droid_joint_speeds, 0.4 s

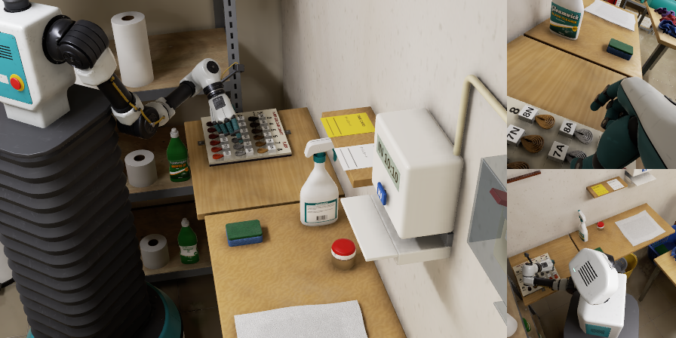R joints 20 2 72 -41 -114 140, 400 -380 901, 11 -34 -93, -81 -57 11, 47, tips 13 2 124, 15 85 125, 7 43 74, -10 40 66, -22 39 60. Torso joints 454. Base. Camera -1178 -1363 2092, 70 42 -58, 48 -88 -5

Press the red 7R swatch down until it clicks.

[0.49, 0.30, -0.48, 0.18, 0.10, -0.15, 0.56, 0.001, 0.002, 0.001, 0.000, 0.000, 0.000, 0.000, 0.000, 0.000, 0.000, 0.000, 0.000, 0.000, 0.000, 0.000, 0.000, 0.000, 0.000, 0.000]
